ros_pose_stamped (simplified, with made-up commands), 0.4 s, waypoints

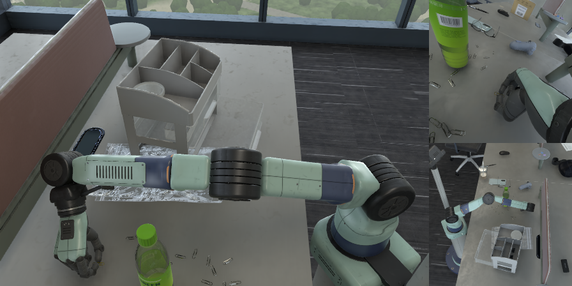R 179 650 20, -17 -24 -96, -85 53 2, 0, tips 18 36 106, 19 54 107, 7 44 69, -10 41 61, -21 40 55. Camera -328 595 776, 68 -32 -66, -43 -90 0
pose: {position: {x: 0.1788, y: 0.6502, z: 0.0199}, orientation: {x: 0.482, y: -0.863, z: 0.062, w: 0.135}}
gripper: {position: 0.0000}
thumb: {thumb_x: 0.0181, thumb_y: 0.0357, thumb_z: 0.1060}
index: {index_x: 0.0189, index_y: 0.0543, index_z: 0.1073}
middle: {middle_x: 0.0066, middle_y: 0.0441, middle_z: 0.0687}
ring: {ring_x: -0.0095, ring_y: 0.0408, ring_z: 0.0608}
little: {little_x: -0.0211, little_y: 0.0402, little_z: 0.0551}

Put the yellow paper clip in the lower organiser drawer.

pose: {position: {x: 0.1847, y: 0.6568, z: 0.0452}, orientation: {x: 0.482, y: -0.863, z: 0.062, w: 0.136}}
gripper: {position: 0.0002}
thumb: {thumb_x: 0.0181, thumb_y: 0.0372, thumb_z: 0.1055}
index: {index_x: 0.0189, index_y: 0.0529, index_z: 0.1065}
middle: {middle_x: 0.0066, middle_y: 0.0443, middle_z: 0.0684}
ring: {ring_x: -0.0097, ring_y: 0.0404, ring_z: 0.0612}
little: {little_x: -0.0208, little_y: 0.0404, little_z: 0.0547}
